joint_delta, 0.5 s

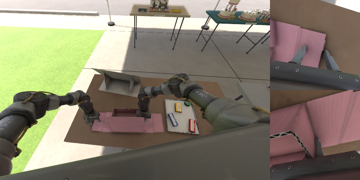R joints 61 10 -118 68 -58 8 -19, 362 -122 801, -41 8 -91, -19 -98 0, 3. L joints 64 23 -118 66 -55 5 -55, 431 260 802, -28 -4 -96, 18 98 -9, 56. Torso joints 929. Base. Head -10 54. Camera 121 -12 1615, 58 -10 -81, -17 -98 0

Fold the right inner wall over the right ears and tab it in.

R497498497488502509491498 L521508524538478538505466 B500500501 E501500
